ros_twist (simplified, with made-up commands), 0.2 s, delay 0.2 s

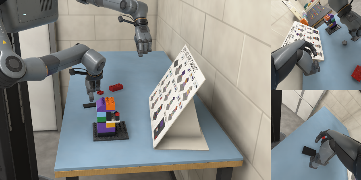R 280 112 45, 0 0 -100, -53 85 0, 36, tips 17 10 116, 27 82 116, 6 44 75, -13 40 66. L 417 330 191, 1 1 -100, -64 77 0, 7, tips 17 -30 107, 25 -63 108, 6 -44 75, -13 -40 67. Base. Camera 954 -977 617, -36 85 -39, 92 40 2

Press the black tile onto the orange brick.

right_twist: {linear: {x: 0.003, y: -0.004, z: -0.060}, angular: {x: 0.00, y: 0.00, z: 0.00}}
right_gripper: {position: 0.025}
right_thumb: {thumb_x: 0.000, thumb_y: -0.006, thumb_z: -0.013}
right_index: {index_x: 0.001, index_y: 0.000, index_z: -0.013}
right_middle: {middle_x: 0.000, middle_y: 0.000, middle_z: 0.000}
right_ring: {ring_x: 0.000, ring_y: 0.000, ring_z: 0.000}
left_twist: {linear: {x: 0.000, y: 0.000, z: 0.000}, angular: {x: 0.00, y: 0.00, z: 0.00}}
left_gripper: {position: 0.007}
left_thumb: {thumb_x: 0.000, thumb_y: 0.000, thumb_z: 0.000}
left_index: {index_x: 0.000, index_y: 0.000, index_z: 0.000}
left_middle: {middle_x: 0.000, middle_y: 0.000, middle_z: 0.000}
left_ring: {ring_x: 0.000, ring_y: 0.000, ring_z: 0.000}
cmd_vel: {linear: {x: 0.000, y: 0.000}, angular: {z: 0.00}}
